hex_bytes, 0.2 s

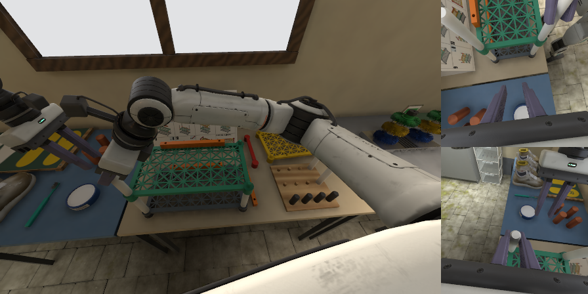R -280 314 198, -67 74 -4, -7 0 100, 20. L -411 366 287, 26 97 2, 6 0 -100, 38. Base. Head -15 47. Camera 585, 0 73 68, 100 0 0

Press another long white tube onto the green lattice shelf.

8C57F8707800800800FFF800800800800800800B45800800800800800
